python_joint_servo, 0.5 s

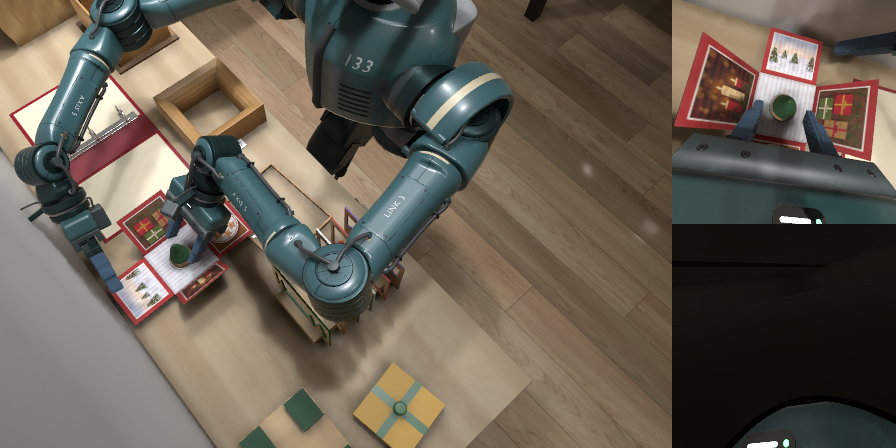R joints 83 21 -84 62 -67 58 -149, 610 -4 83, 12 67 -73, 6 -74 -67, 110. L joints 92 17 -100 110 54 -86 101, 480 17 58, 58 5 -82, 8 -100 0, 56. Torso joints 346. Base. Camera 494 489 993, -25 -33 -91, -79 62 -1
right.servo_j([1.445, 0.372, -1.459, 1.084, -1.169, 1.017, -2.601])
right.gripper.move(0.110)
left.servo_j([1.608, 0.304, -1.748, 1.915, 0.936, -1.505, 1.765])
left.gripper.move(0.056)
torso.move(0.346)
base.move(0.000, 0.000, 0.000)

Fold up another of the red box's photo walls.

right.servo_j([1.401, 0.338, -1.468, 1.056, -1.187, 0.977, -2.618])
left.servo_j([1.554, 0.301, -1.781, 1.834, 0.875, -1.428, 1.721])
